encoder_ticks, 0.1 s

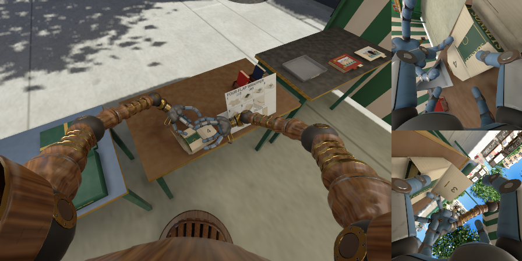R joints 30 60 -116 55 -17 70 55, 615 18 130, -36 90 -24, -9 23 97, 161, tips 0 -91 178, 90 0 179, 0 90 179, -90 -1 179. L joints 38 57 -98 56 123 -64 -55, 713 87 87, -14 -78 -61, -64 54 -55, 128, tips 0 73 178, 76 0 179, 0 -75 179, -75 0 178. Torso joints 557. Base. Camera 107 7 948, 55 5 -84, 9 -100 0
2390,2732,730,2675,1857,2841,2679,161,0,-91,178,90,0,179,0,90,179,-90,-1,179,2478,2694,933,2685,3451,1325,1426,128,0,73,178,76,0,179,0,-75,179,-75,0,178,557,0,0,2048

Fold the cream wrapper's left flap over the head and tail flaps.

2387,2727,732,2668,1858,2845,2677,168,0,-98,177,90,0,179,0,90,179,-91,0,179,2482,2688,935,2686,3449,1331,1413,135,0,80,178,76,0,179,0,-75,179,-75,0,179,556,0,0,2048
